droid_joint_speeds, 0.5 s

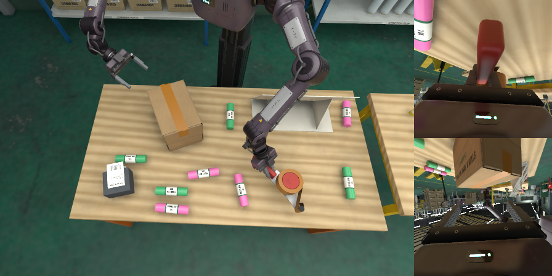R joints 60 72 -81 93 -38 52 34, 471 -205 289, 3 92 -38, -100 4 0, 110. L joints 82 47 -132 75 -53 -30 -161, 496 505 87, 18 59 -79, -96 28 0, 22. Torso joints 861. Base. Camera 898 418 1153, -35 -21 -91, -51 86 -1

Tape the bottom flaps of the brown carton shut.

[-0.04, 0.00, 0.03, -0.01, 0.00, 0.01, -0.01, 0.00, -0.02, 0.00, 0.01, 0.00, 0.00, -0.01, 0.00, 1.00, -0.014, 0.000, 0.000, 0.000]
